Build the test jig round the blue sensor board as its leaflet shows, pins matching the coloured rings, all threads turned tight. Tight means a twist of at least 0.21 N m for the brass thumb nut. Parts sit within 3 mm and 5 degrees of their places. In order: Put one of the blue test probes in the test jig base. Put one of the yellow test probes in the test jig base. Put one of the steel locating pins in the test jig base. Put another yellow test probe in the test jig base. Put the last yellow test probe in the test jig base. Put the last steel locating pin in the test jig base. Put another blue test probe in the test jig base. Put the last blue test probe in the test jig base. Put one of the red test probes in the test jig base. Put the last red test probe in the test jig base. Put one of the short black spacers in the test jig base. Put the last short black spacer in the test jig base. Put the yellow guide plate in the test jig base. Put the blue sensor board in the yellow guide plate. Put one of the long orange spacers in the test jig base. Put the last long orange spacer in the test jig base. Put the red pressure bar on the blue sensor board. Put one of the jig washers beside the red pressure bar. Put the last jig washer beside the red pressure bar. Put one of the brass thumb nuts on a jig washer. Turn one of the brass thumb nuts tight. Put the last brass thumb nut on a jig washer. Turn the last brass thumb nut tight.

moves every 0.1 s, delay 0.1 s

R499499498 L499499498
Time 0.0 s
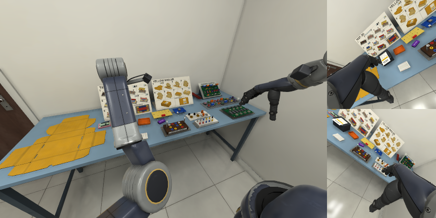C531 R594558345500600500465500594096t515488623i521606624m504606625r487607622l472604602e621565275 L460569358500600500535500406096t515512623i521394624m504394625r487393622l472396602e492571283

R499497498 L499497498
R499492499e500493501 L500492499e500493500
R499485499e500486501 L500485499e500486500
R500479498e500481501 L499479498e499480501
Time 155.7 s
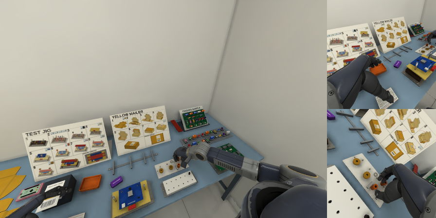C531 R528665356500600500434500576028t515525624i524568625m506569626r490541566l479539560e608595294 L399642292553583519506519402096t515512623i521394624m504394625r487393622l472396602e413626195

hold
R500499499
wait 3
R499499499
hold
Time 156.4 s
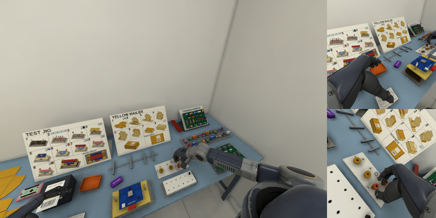C531 R528666356500600500435500576028t515525624i524568625m506569626r490541566l479539560e608595294 L399642292553583519506519402096t515512623i521394624m504394625r487393622l472396602e413626195

hold
hold
R500506499
R500513500t500504500i500495500m500495500
R500515500t500505500m500494500
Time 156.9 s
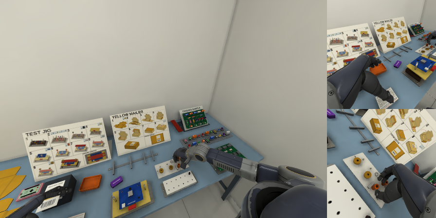C531 R528667356500600500435500576028t515525624i524568625m506569626r490541566l479539560e608596294 L399642292553583519506519402096t515512623i521394624m504394625r487393622l472396602e413626195

R501512499t500505500i500494500m500494500
R500506499t500505500i500494500m500494500
Rt500504500i500494500m500494500
Rt500504500i500494500m500494500
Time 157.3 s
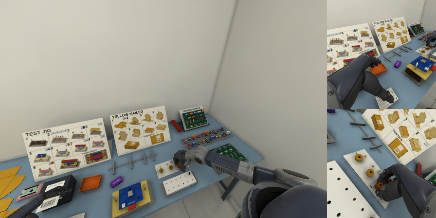C531 R527672356500600500435500576016t515531624i524561626m506562626r490541566l479539560e606599293 L399642292553583519506519402096t515512623i521394624m504394625r487393622l472396602e413626195

Rt500499500i500494500m500498499
Rt501506498i499498499m500497498l500500499
R501500499t501512496i499497498m500495497r500500497l501500497
Rt502515496i499496498
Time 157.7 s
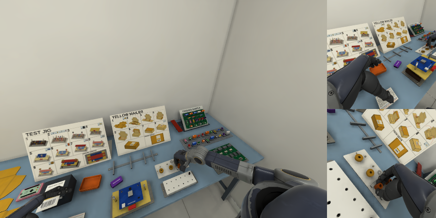C531 R527672357500600500435500576012t515530625i524557626m506558625r490541566l478539560e606599293 L399642292553583519506519402096t515512623i521394624m504394625r487393622l472396602e413626195

Rt501511497i499496498r500500497l501501497
R500498499i499495498m499495498r500500497l501500497
R500490499l500500498
R500481499r500500497l500500498
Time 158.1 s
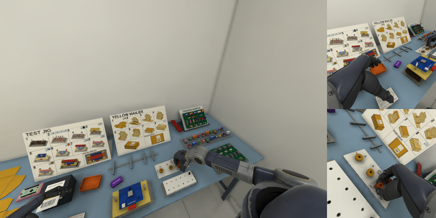C531 R527672356500600500435500576010t515533624i524558625m507558625r490541562l479540556e606599293 L399642292553583519506519402096t515512623i521394624m504394625r487393622l472396602e413626195

R496472497t501510497r500500497l500500498
R490465493l500501498e503487506
R479464486t502511497i498494498m500495498r500501497l500501498e498491511
R468467480500501500500e492499515
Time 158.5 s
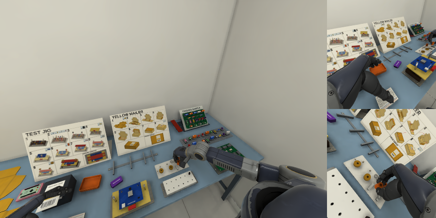C531 R525660355500600500435500576009t514534624i524558625m506558625r490540559l479540553e608594294 L399642292553583519506519402096t515512623i521394624m504394625r487393622l472396602e413626195

R461474476m500494498l500501499e484507519
R458481474500502500500t502513496i499493497m500494497r499501499l500501499e477511523
R456488473500502500500
R455492472500502500500m500494497r500501499
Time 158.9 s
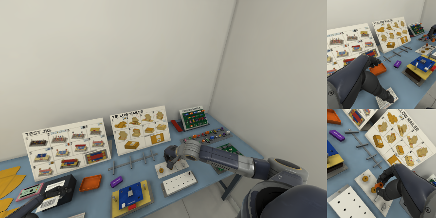C531 R509648345500600500436500577009t515534624i524558625m506558625r490541557l478541552e602596302 L399642292553583519506519402096t515512623i521394624m504394625r487393622l472396602e413626195

R454495471r500501499
R454496472500501500500e454514526
R455498472500502500500e451512524
R455500471e447512520
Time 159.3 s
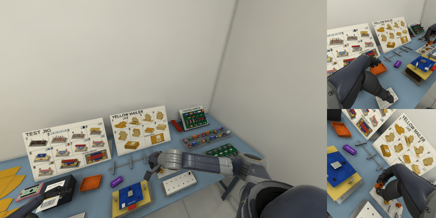C531 R489646333500600500438500578009t515534624i524557625m506558625r490543556l478541551e584604313 L399642292553583519506519402096t515512623i521394624m504394625r487393622l472396602e413626195

R455500471500501500500e444510516
R455500472501502500500e442507512
R455499472e441505507
R455499471500501501500e442503502
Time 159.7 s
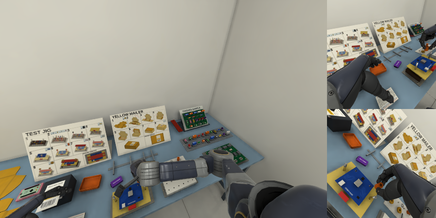C531 R469646321501600500441500580009t515534624i524557625m506558625r490543556l478541551e560608321 L399642292553583519506519402096t515512623i521394624m504394625r487393622l472396602e413626195

R458500473500501501500e447500499
R463500476500501500500e453498496
R472499482e465497496
R482499487e478498496
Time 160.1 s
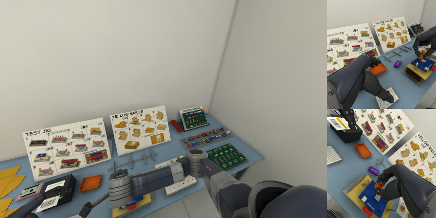C531 R450646309501600500442500582009t515534624i524557625m506558625r490543556l478541551e536608320 L399642292553583519506519402096t515512623i521394624m504394625r487393622l472396602e413626195

R492499493e490499498
hold
hold
hold
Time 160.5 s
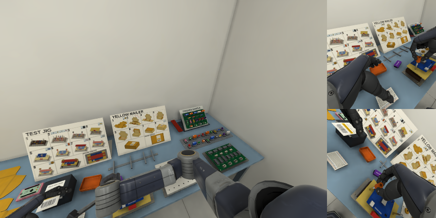C531 R445646306501600500442500582009t515534624i524557625m506558625r490543556l478541551e530608319 L399642292553583519506519402096t515512623i521394624m504394625r487393622l472396602e413626195

hold
hold
R501503499501500500500
R501507500503500499500
R501510500
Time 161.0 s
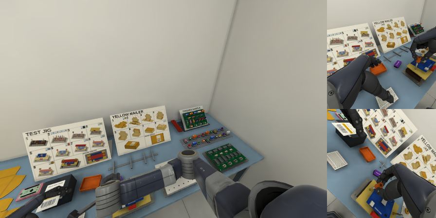C531 R445646306501600501442500582009t515534624i524557625m506558625r490543556l478541551e530608319 L399642292553583519506519402096t515512623i521394624m504394625r487393622l472396602e413626195

R501512499
R501512499
R501511499
R501507499
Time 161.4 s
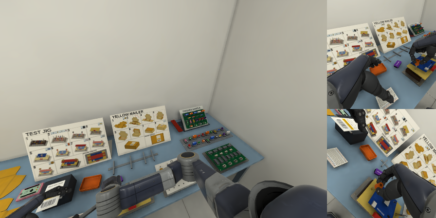C531 R445651306502600503442499581009t515534624i524557625m506558625r490543556l478541551e530610318 L399642292553583519506519402096t515512623i521394624m504394625r487393622l472396602e413626195

Rt503514496
hold
hold
R501507500
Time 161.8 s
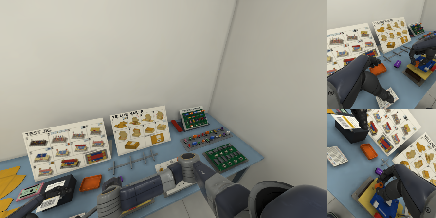C531 R445653306502600503442499582009t515534624i524557625m506558625r490543556l478541551e530611317 L399642292553583519506519402096t515512623i521394624m504394625r487393622l472396602e413626195

R501514500e502502499
R501515499
R501512499
hold
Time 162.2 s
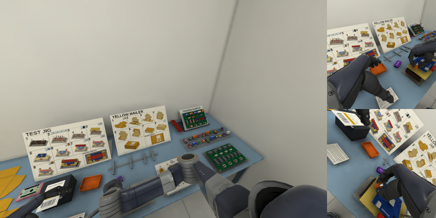C531 R445658306502600503442499581009t515534624i524557625m506558625r490543556l478541551e531612317 L399642292553583519506519402096t515512623i521394624m504394625r487393622l472396602e413626195

R501501499
hold
hold
Rt501507498i499497499m500497499
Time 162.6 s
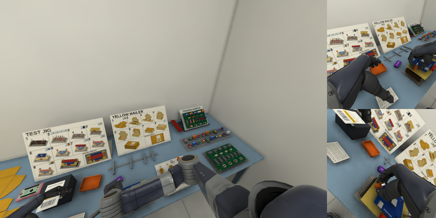C531 R445660306501600503442499582009t515534624i524557625m506558625r490543556l478541551e531612316 L399642292553583519506519402096t515512623i521394624m504394625r487393622l472396602e413626195

R501500500t500499500i500499500m500499500
Rt500498500i500501500m500501500
Rt500498500i500503500m500503500
R501500499t500497500i500504500m500504500
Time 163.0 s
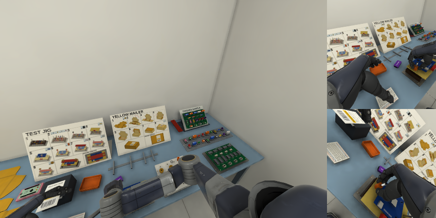C531 R445660306501600503442499581012t515531624i524558625m506558625r490543556l478541551e531612316 L399642292553583519506519402096t515512623i521394624m504394625r487393622l472396602e413626195

Rt501494500i500508500m500509500r500499502l500499501
Rt501495500r500497503l501497503
Rr500498506l501498505
Ri499502500r500499504
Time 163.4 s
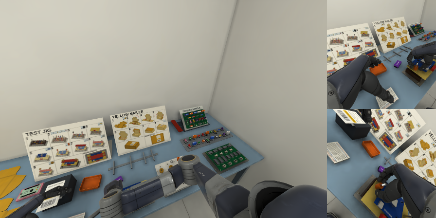C531 R445660306501600503442499581025t515526624i524565625m506567625r490541558l478540552e531612316 L399642292553583519506519402096t515512623i521394624m504394625r487393622l472396602e413626195

Rr500500503l500500502
R501494500r500500502l500500502
R501484500r500500502
R506479504r500500502
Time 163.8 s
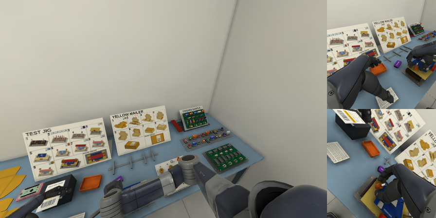C531 R445659306502600503442499582027t515525624i523567625m506568625r490540562l478539556e531612316 L399642292553583519506519402096t515512623i521394624m504394625r487393622l472396602e413626195

R514481512r500500502l501500502
R523486522500501500500r500500502e526494510
R532492531499503500500r500500502l500500502e536496509
R537497535499505501500e542499505
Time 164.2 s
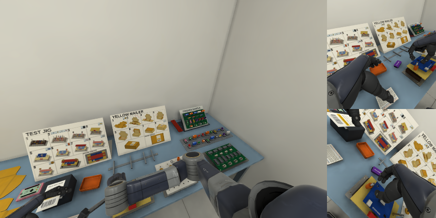C531 R450652312501600503443499582027t515525624i523567625m506568625r490540565l479539559e537610320 L399642292553583519506519402096t515512623i521394624m504394625r487393622l472396602e414626195

R538499535500505501500e544499501
R538499534500504500500e543498498
R539500534500503500500e542496496
R540500533500503500500e542495494
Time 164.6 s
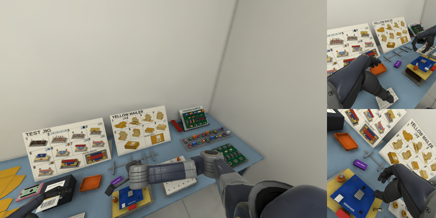C531 R466651327501600502448499586027t515525624i523567625m506568625r490540566l478539560e556609320 L399642292553583519506519402096t515512623i521394624m504394625r487393622l472396602e413626195

R541499532500504500500e540495491
R542499530500504500500i500501500e538494489
R542500529499504500500e537493487
R543501528499504500500e535493485
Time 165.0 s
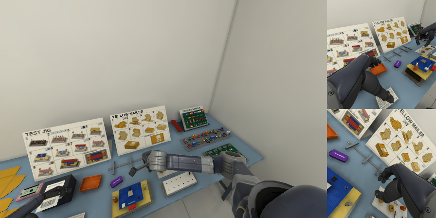C531 R484651342500600501453499588027t515525624i523568625m506568625r490540566l478539560e575607316 L399642292553583519506519402096t515512623i521394624m504394625r487393622l472396602e413626195

R544502527500504500500e533493483
R544503526500505500500e530493482
R545504525500505500500e527493482
R545507523500504500500e525494481
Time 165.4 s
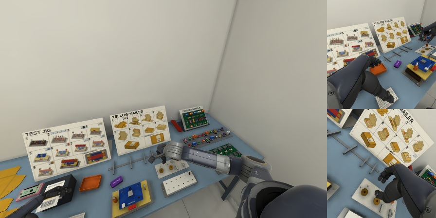C531 R502652355500600500459500591028t515525624i523568625m506568625r490540566l478539560e590604309 L399642292553583519506519402096t515512623i521394624m504394625r487393622l472396602e413626195

R545510522500504500500e522495481
R541514520500503500500e517496483
R534519517e512499486
R524521512e506502490
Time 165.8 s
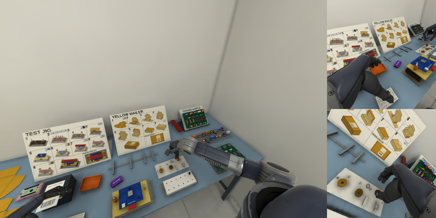C531 R522657365500600500464500593028t515525624i523568625m506568625r490540566l478539560e600602301 L399642292553583519506519402096t515512623i521394624m504394625r487393622l472396602e413626195

R512520505
R504514501
hold
hold
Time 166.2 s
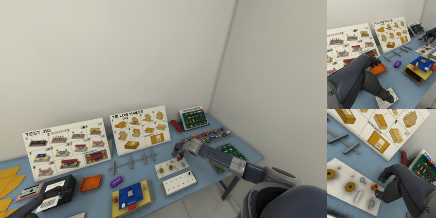C531 R528665368500600500464500593028t515525624i523568625m506568625r490540566l478539560e601603297 L399642292553583519506519402096t515512623i521394624m504394625r487393622l472396602e413626195

hold
R500506499
R500513499500501501500t500504500i500497500m500496500
R500515499t500505500m500495500
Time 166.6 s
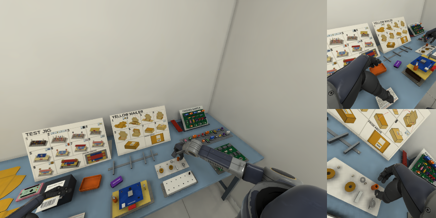C531 R528666368500600500464500593028t515525624i523568625m506568625r490540566l478539560e601604297 L399642292553583519506519402096t515512623i521394624m504394625r487393622l472396602e413626195

R500512499500500500500i500496500m500495500
R500506499t500504500i500496500m500495500
Rt500504500i500496500m500495500
Rt500504500i500496500m500495500
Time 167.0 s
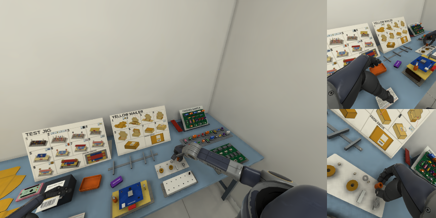C531 R528672368500600500465500594018t515530624i523564625m506562625r490540566l478539560e599607296 L399642292553583519506519402096t515512623i521394624m504394625r487393622l472396602e413626195

Rt499504500i500496500m500494500
Rt499499500i500496501m500500499
Rt500501499i501500500m500498499
Rt501507498i500499499m500496498r500500499l501500499
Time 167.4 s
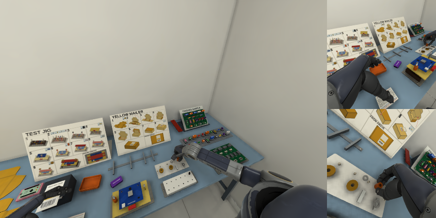C531 R528671368500600500465500594012t515532625i524560626m507558626r490540566l478539560e599607296 L399642292553583519506519402096t515512623i521394624m504394625r487393622l472396602e413626195

Rt501513496i499497498m499494498r500500497l501500497
R500498499t501512497
R500491499i499496499r500500497l501500497
R500481499m500494498r500500497l501500497
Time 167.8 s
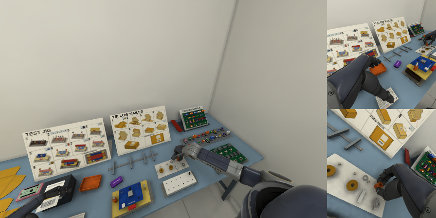C531 R528671368500600500465500594009t516535624i524560625m506558625r490540564l479539557e599607296 L399642292553583519506519402096t515512623i521394624m504394625r487393622l472396602e413626195

R499471495t500508498r500500497e507486504
R496464489i499495498r500500497l500500498e509484504
R491462478r500500497l500500498e507489501
R486464467t500510497m500495498l500501498e505493499
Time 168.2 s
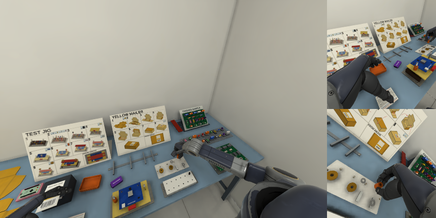C531 R527660366500600500465500594009t516534624i524560625m506557626r490540560l479539554e602602297 L399642292553583519506519402096t515512623i521394624m504394625r487393622l472396602e413626195

R481472459t501512496r500501498e501498500
R477481456t501514495i499494498m500494497l500501499
R472489456l500501499
R468494457m500493497r499501499
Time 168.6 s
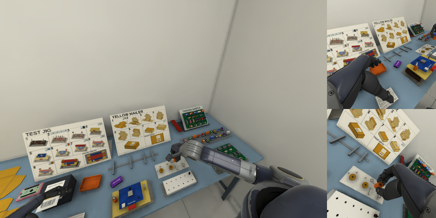C531 R519647350500600500465500594009t516535624i524560625m506557626r491540558l479540552e603601297 L399642292553583519506519402096t515512623i521394624m504394625r487393622l472396602e413626195

R464497460l500501499e472516519
R460499464r500501499e463516525
R457500468e454518526
R455500471t500511497i499495498m499494497r500501499e448517524
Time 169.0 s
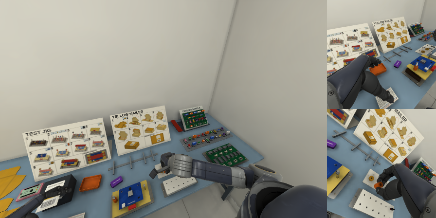C531 R503645332500600500465500594009t516535624i524560625m507557626r490541557l478541551e591609304 L399642292553583519506519402096t515512623i521394624m504394625r487393622l472396602e413626195

R456500476t500512496i499494498m499493497r499501499e447514520
R460500480t500513496r499502499e450510516
R469500485500499500500t500511497i499495499m500494498e461506510
R479499490t500509498i499496499m500495498e474503505
